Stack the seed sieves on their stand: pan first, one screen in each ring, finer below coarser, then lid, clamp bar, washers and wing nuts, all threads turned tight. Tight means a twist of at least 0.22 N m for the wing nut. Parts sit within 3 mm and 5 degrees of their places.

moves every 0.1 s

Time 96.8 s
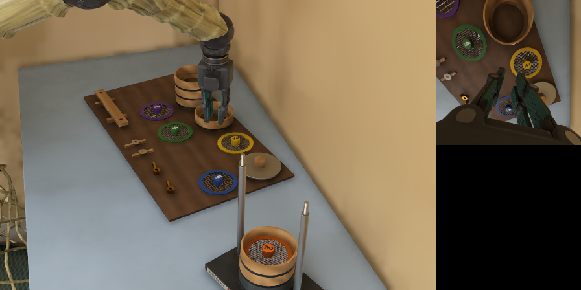C535 R498707571500600500597499475024e445585482

R478505550501492500500e505504536
R478506550501492500500e505505537
R480507548500494500500e504507537
R482509544500497500500
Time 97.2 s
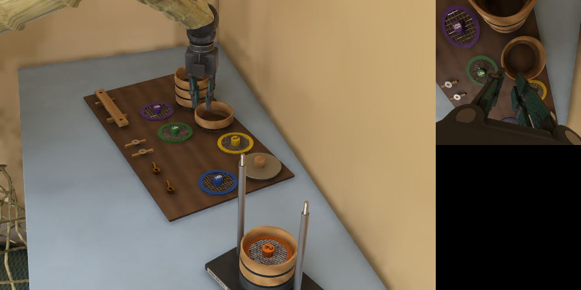C535 R489710593500600499599500485024e448587499

R486510535
R491509524
R495506513
R498503505
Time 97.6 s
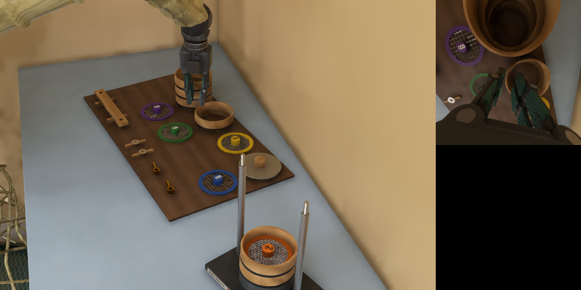C535 R486713602500600500599500485024e448589509

hold
hold
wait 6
R500500499
hold
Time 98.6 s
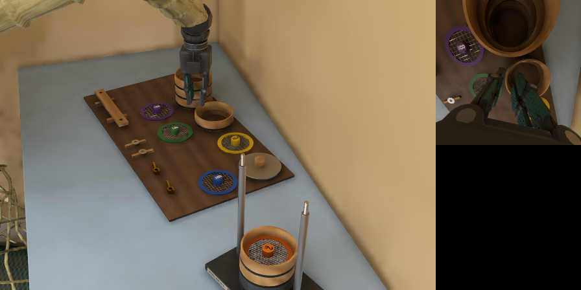C535 R486714602500600500599500485024e448589509

hold
hold
R500513500
R500526500e507518504
R500528500e507519504
